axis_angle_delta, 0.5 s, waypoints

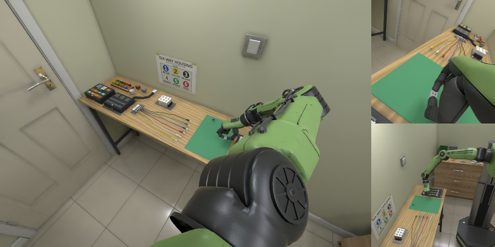R 208 -588 857, 1 22 -98, 96 26 7, 4, tips 18 33 106, 18 59 108, 6 45 65, -10 42 58. Head -55 48. Camera 95 -65 1527, 38 -55 -74, -82 -57 0

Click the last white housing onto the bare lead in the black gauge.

position: 0.0 0.0 -3.4; gripper: 0.0; thumb: 0.0 0.1 -0.1; index: 0.1 -0.4 -0.2; middle: 0.0 0.0 -0.1; ring: 0.0 0.0 0.0
